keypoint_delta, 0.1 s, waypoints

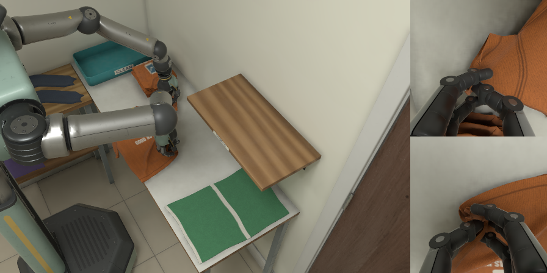R -139 1342 999, 8 100 5, -85 9 -52, 0, tips 0 -1 140, 23 -2 142, 0 15 148, -23 -3 141. L -148 1337 1285, 9 99 5, -84 11 -53, 0, tips 0 -3 141, 23 11 140, 0 -16 150, -23 9 141. Base. Camera 2130, 1 78 62, 100 -1 0

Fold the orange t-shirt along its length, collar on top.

R503500501502500501502500501t500497499i500511502m500493496r500512503 L502500502500500501500500501t500503498i500486505m500510494r500486504 B501500500
